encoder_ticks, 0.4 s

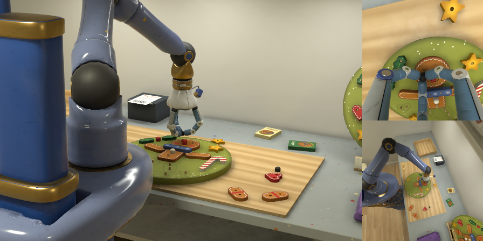R joints -35 55 -48 98 51 51 95, 548 17 58, 0 0 -100, -64 -77 0, 12, tips 0 -14 132, 12 7 132, -12 7 132. Torso joints 541. Base. Camera -1008 -715 650, 86 41 -30, 43 -90 2
1645,2675,1503,3164,2632,2631,3128,12,0,-14,132,12,7,132,-12,7,132,541,0,0,2048

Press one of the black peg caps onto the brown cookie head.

1649,2677,1505,3168,2632,2626,3122,0,0,-13,131,10,5,130,-10,5,130,541,0,0,2048
